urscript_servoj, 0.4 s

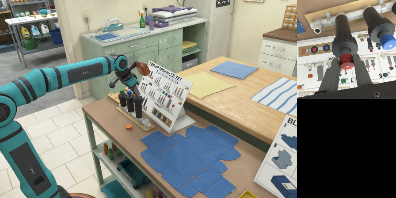R joints 12 -12 108 -5 58 12, 609 -138 195, 41 -17 -90, 38 92 0, 26. Base. Camera -327 -784 793, 74 45 -49, 50 -87 -4
servoj([0.2161, -0.2155, 1.8928, -0.0910, 1.0167, 0.2084])
rq_move(196)
set_base([0.000, 0.000, 0.0000])

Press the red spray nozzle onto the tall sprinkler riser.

servoj([0.2174, -0.2140, 1.8849, -0.0890, 1.0271, 0.2062])
rq_move(223)
set_base([0.000, 0.000, 0.0001])
